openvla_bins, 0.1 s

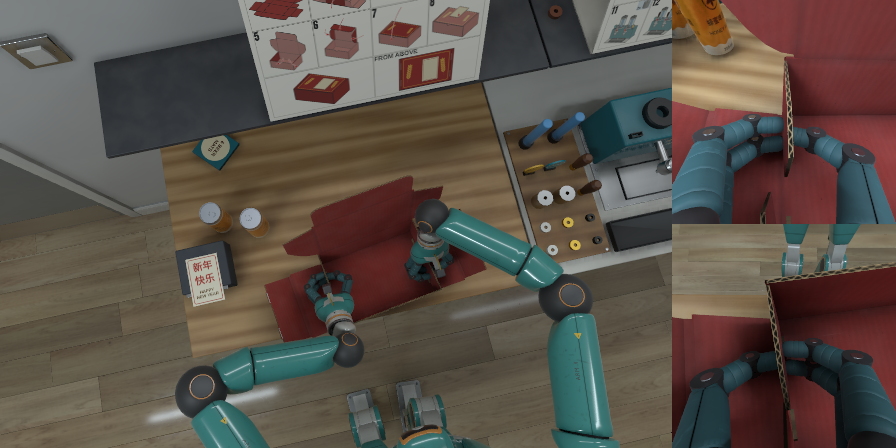R 231 126 1166, 12 61 78, -96 26 -6, 0, tips 0 -10 128, 12 5 128, -12 7 132. L -27 126 1158, -22 -59 78, 96 -29 4, 0, tips 0 9 129, 12 -7 129, -12 -6 131. Base. Camera 1193, 0 -18 -98

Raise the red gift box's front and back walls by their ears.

128 128 127 128 128 128 3 128 127 128 128 128 128 128 129 128 129 133 127 127 128 123 0 128 128 128 128 128 128 128 128 128 128 128 128
